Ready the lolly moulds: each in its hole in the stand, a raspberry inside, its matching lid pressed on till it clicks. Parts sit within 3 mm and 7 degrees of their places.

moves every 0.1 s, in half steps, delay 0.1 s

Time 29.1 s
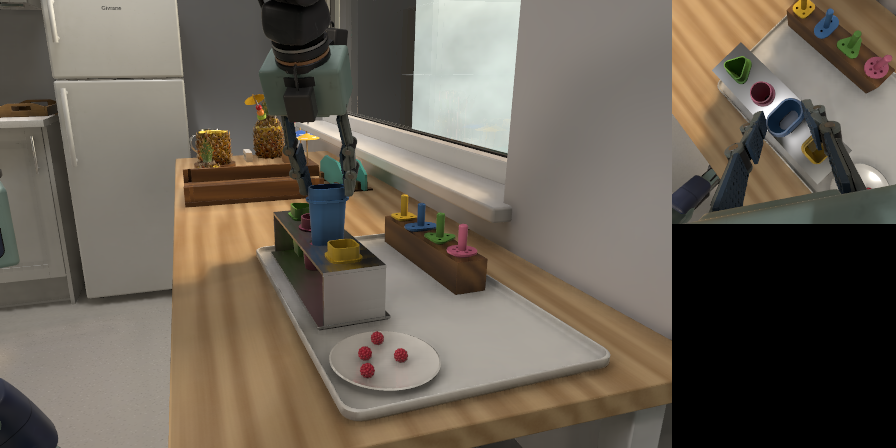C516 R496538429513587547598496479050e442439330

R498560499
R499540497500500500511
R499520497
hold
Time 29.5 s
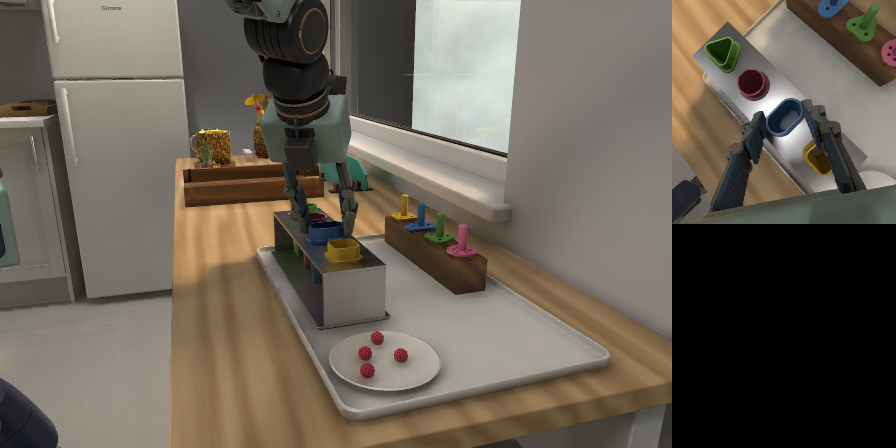C516 R495551429513587547598496479050e448443333

hold
hold
hold
R501476498500502500500
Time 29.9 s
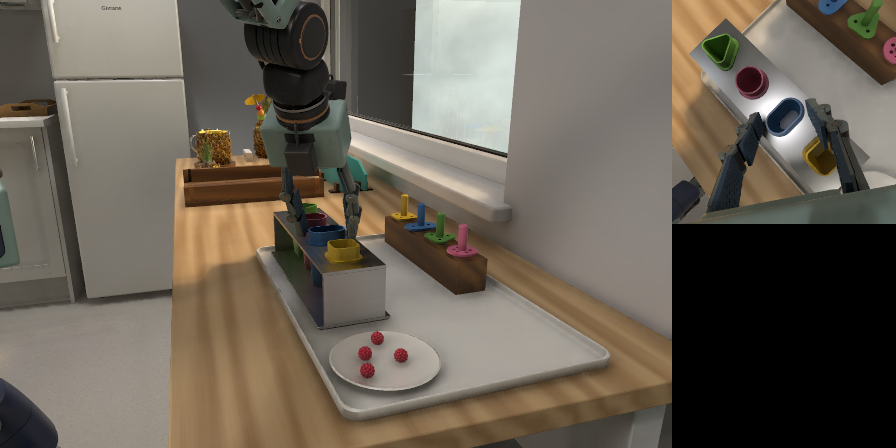C516 R495551429513587547598496479061e448443333

R504454490500506500500
R512452470500516500500
R521466449500528500469
R523484441502534501500
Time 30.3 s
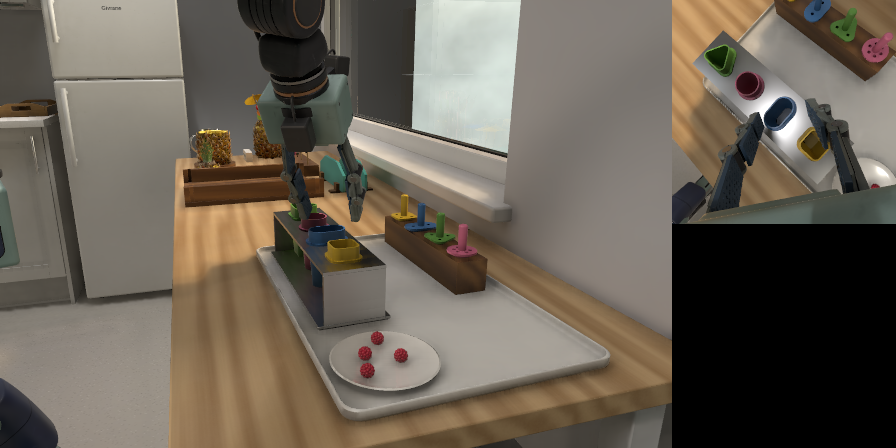C516 R497543424518587545595496471061e443439331

R521496440502536501500
R523506441501536503500
R523510441499536502500
R522512443500536500500
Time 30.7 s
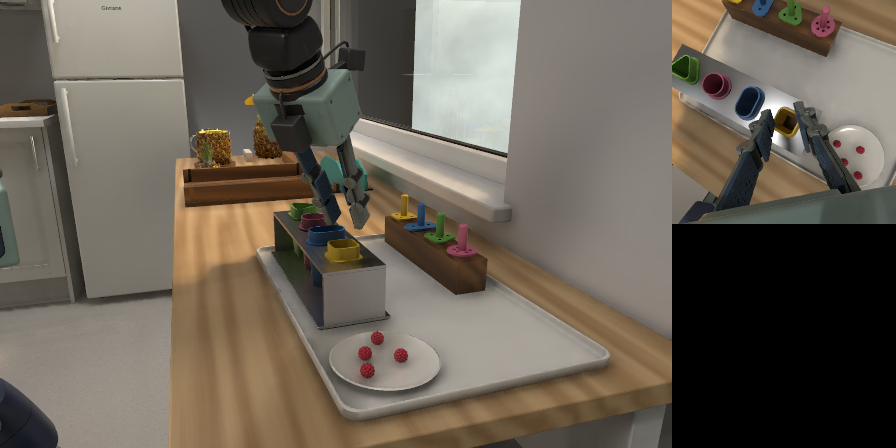C516 R502543411528587540584498446030e434431332

R520512442500536500500
R520516442499536502500
R519518444499538502500
R521520445499538502500
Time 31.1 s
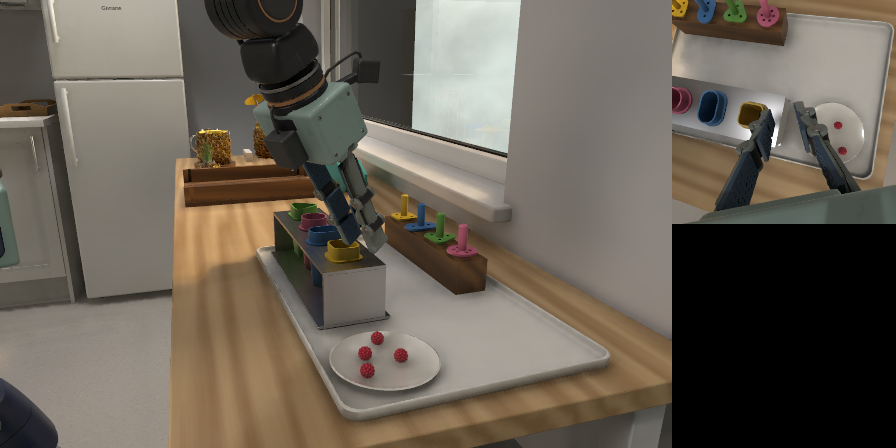C516 R507546399537587532566499425030e431424339

R520522446500536500500
R520528446498536499500
R516530449497536501500
R518536452497536501500
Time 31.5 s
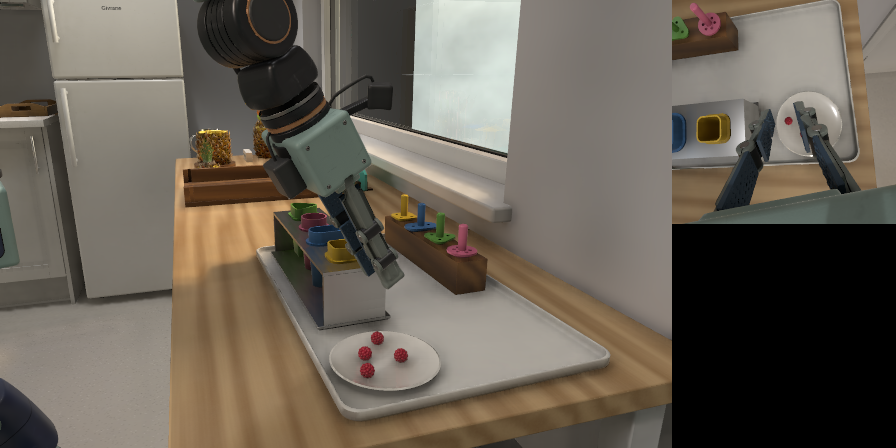C516 R511552388544587522544500410030e435417355

R517546451498534499500e550512577
R512548467498524499500e549524553
R505546477497514501500e544526540
R501530491497506501500
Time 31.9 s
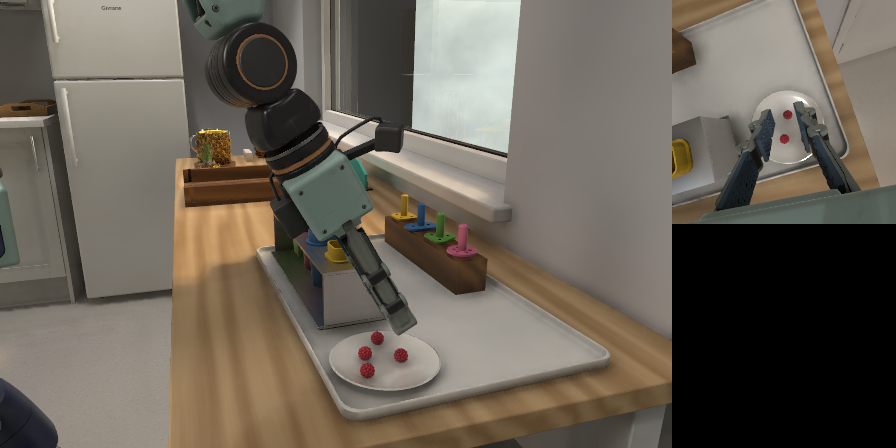C516 R514561379548587512524501403030e445420369

hold
hold
R500500500
R502502501
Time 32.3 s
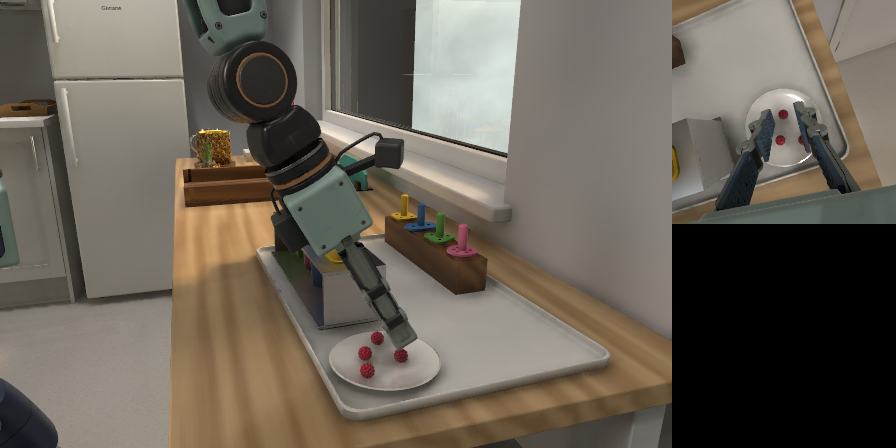C516 R514564379548587511522500403030e448422373

R505514503
R508528505
R510532506
R508528505e525522528
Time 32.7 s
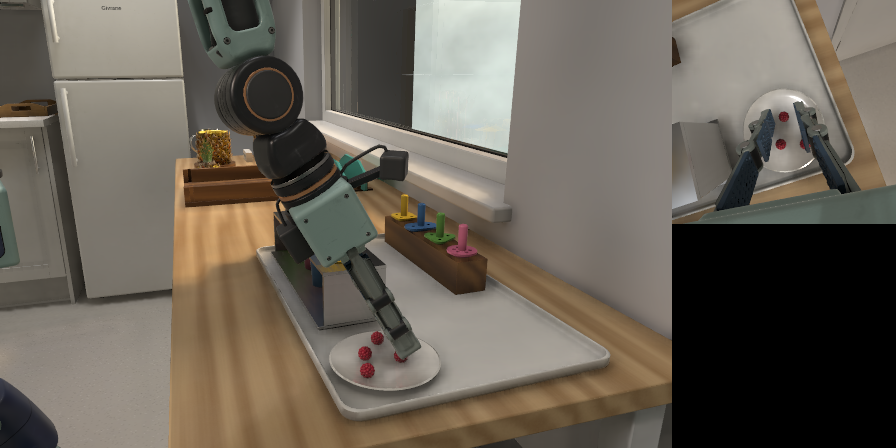C516 R515568380548587511522500403030e451424374

R505516503e517514525
R502506504500502500484e507506512
R501500498
hold
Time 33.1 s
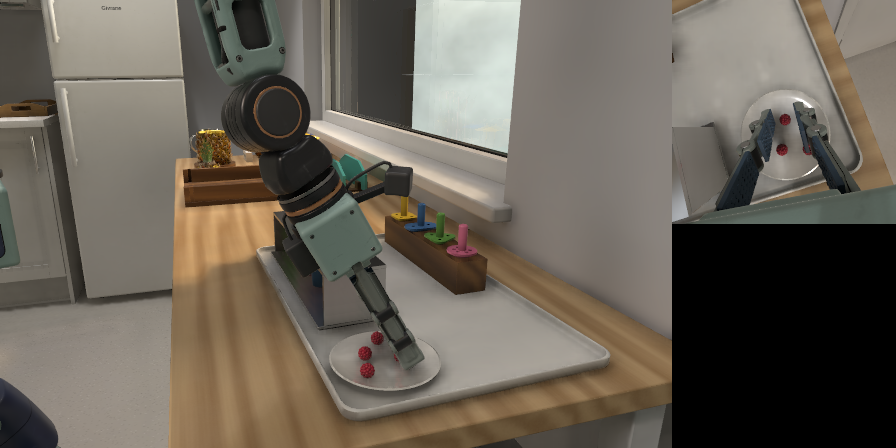C516 R516571380548587511521500402025e455427378

R500498500
hold
hold
R500500500500500500497
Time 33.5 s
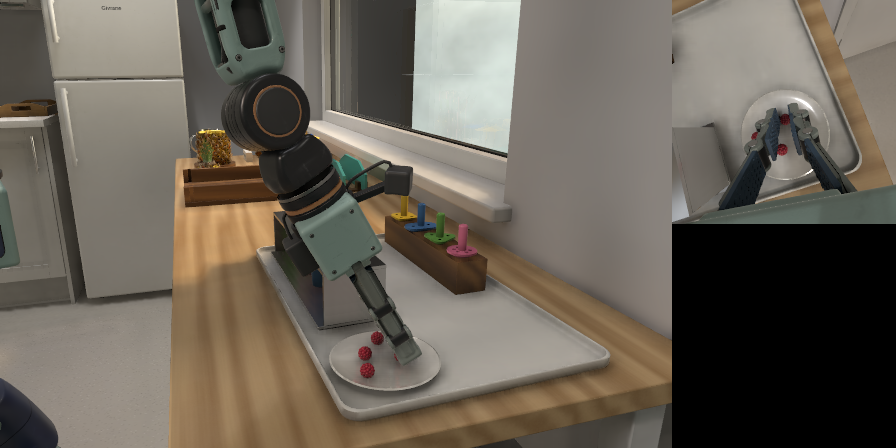C516 R516570380548587511521500402015e455427378

R500500500500500500496
R500500500500500500508
hold
hold
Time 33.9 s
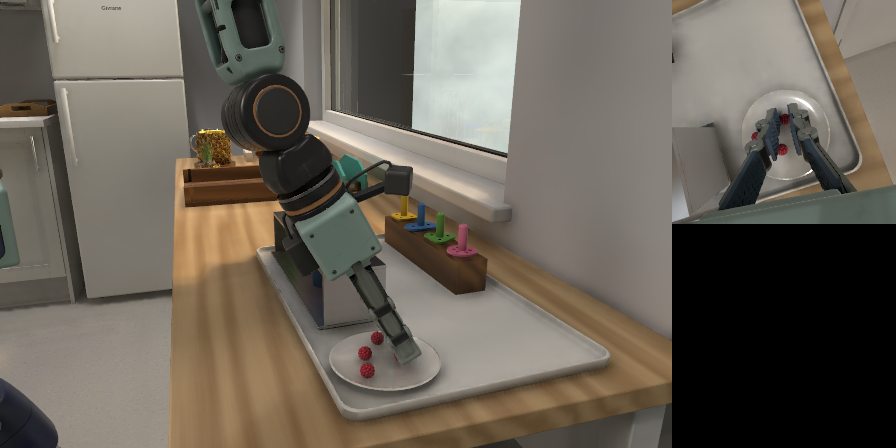C516 R516570380548587511521500402014e455427378

R499482502
R497460508500498500500
R489442524499494502500
R481434545499492502500
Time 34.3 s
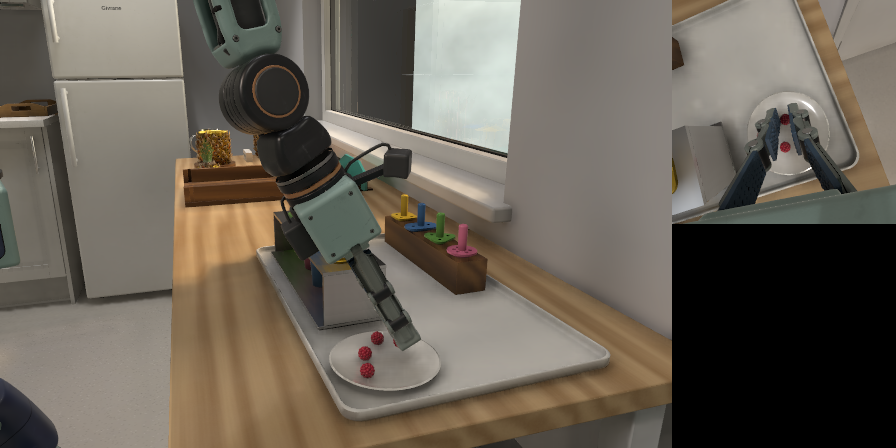C516 R516565382548587511523500403015e451424377

R472440563500490500500
R470448573502488501500
R468454577502488501500
R465458577501488503500
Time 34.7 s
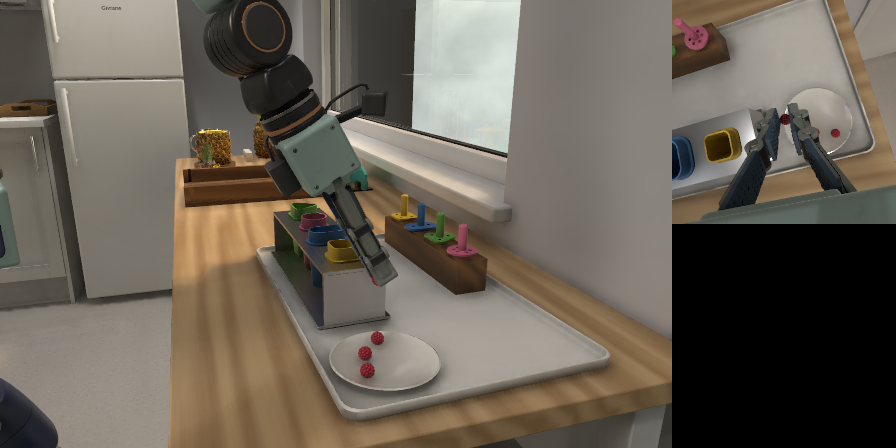C516 R510552395546587514530500405015e439414380

R465462582501490503500
R468470577502490501500
R476494556500492500500
R486514534
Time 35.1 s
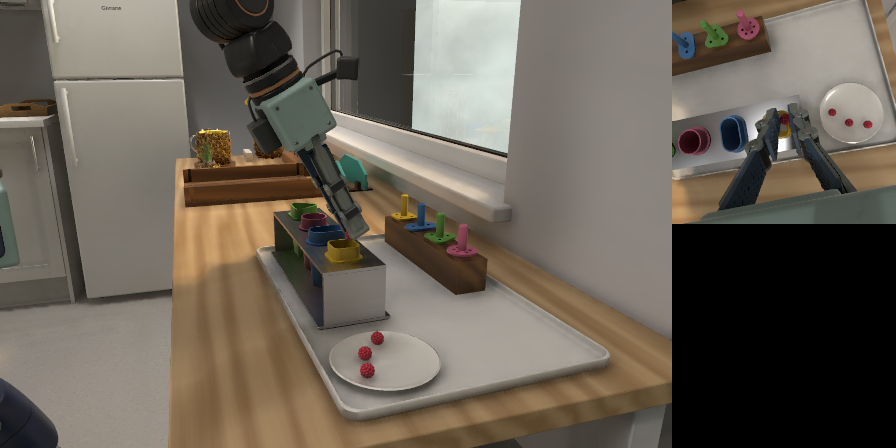C516 R502545411544588518537500407015e429409385

R495514516
R498504503
hold
hold
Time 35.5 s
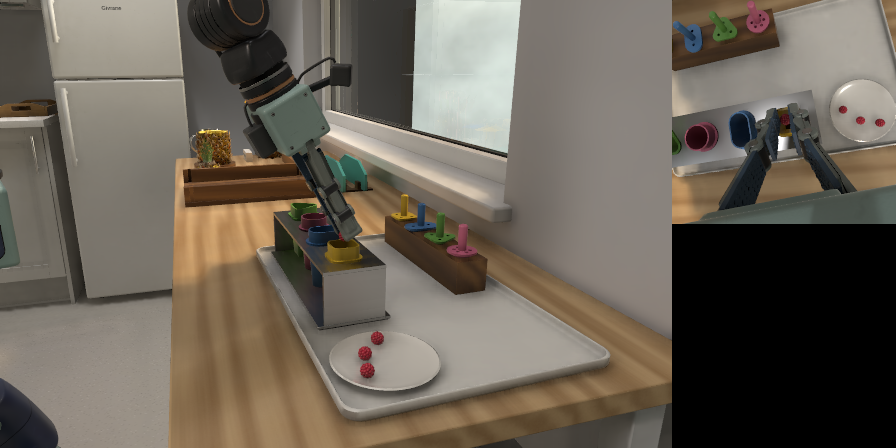C516 R501547414544588518538500407015e429409391

R501504498
R498508496500500500510
hold
hold
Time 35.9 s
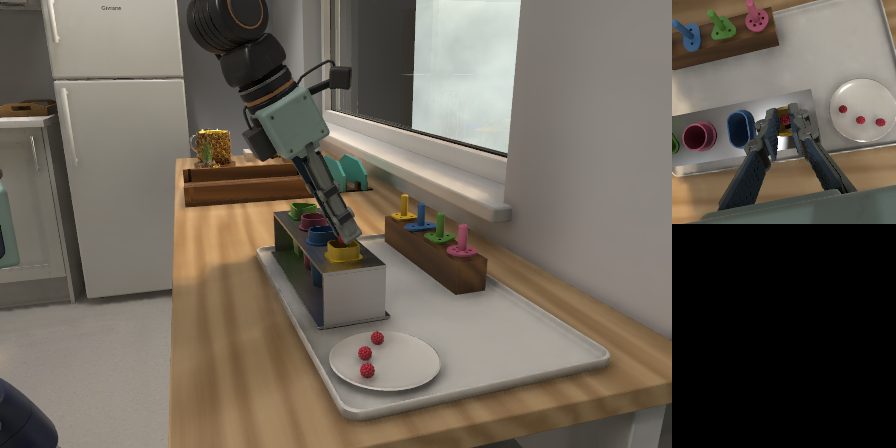C516 R501548414544588518538500407020e430409391

hold
hold
hold
R500482493500498500500
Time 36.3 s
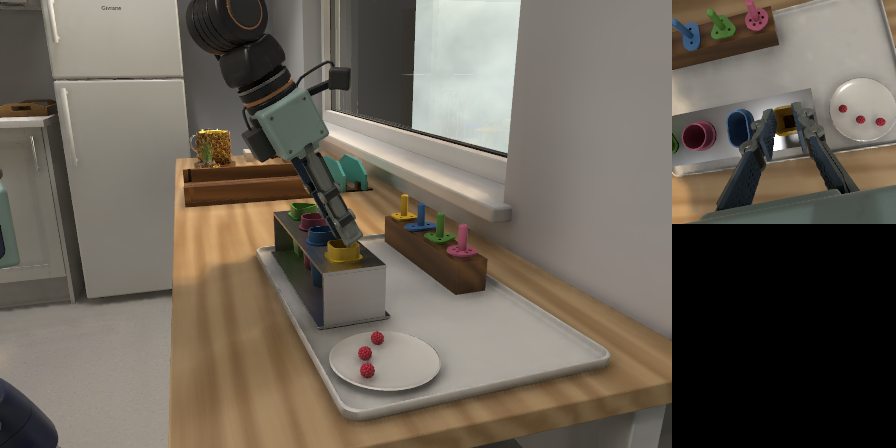C516 R501548414544588518538500407025e430409391

R501466484502496501500
R504478464502492501500
R506504449500486500500
R507520445500482500500
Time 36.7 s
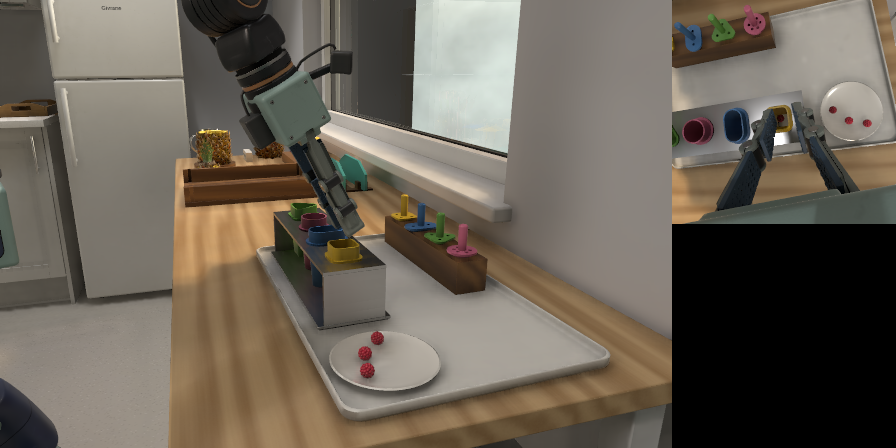C516 R501544408543588520542500409025e427408381

R506526438503480499505
R507536426503478499500
R508548417502476501500
R508558417502472501500e499604315
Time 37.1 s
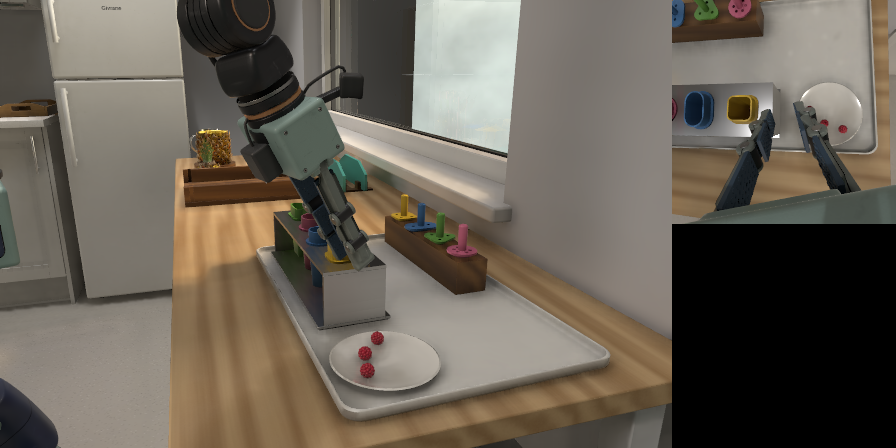C516 R502550394539588526556500417030e431415356

R505558425501476498500e487610342
R502554449501484498500e494584406
R501544472500492500500
R500524488
